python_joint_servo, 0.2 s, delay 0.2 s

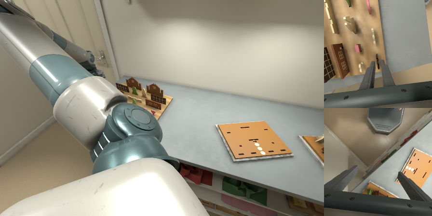R joints 104 17 -84 89 -77 100 -106, 601 -25 300, 0 0 -100, 0 100 0, 128. L joints 55 130 -109 83 -55 51 -112, -45 844 70, 0 0 -100, -74 -67 0, 18. Torso joints 754. Base. Head 69 43. Camera 82 80 604, 26 68 -68, 93 -36 0
right.servo_j([1.816, 0.301, -1.469, 1.556, -1.336, 1.744, -1.853])
right.gripper.move(0.128)
left.servo_j([0.960, 2.277, -1.895, 1.456, -0.956, 0.893, -1.949])
left.gripper.move(0.018)
torso.move(0.754)
base.move(0.000, 0.000, 0.000)
head.move(1.205, 0.751)

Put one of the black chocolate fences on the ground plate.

left.servo_j([0.998, 2.242, -1.959, 1.441, -0.964, 0.847, -1.948])
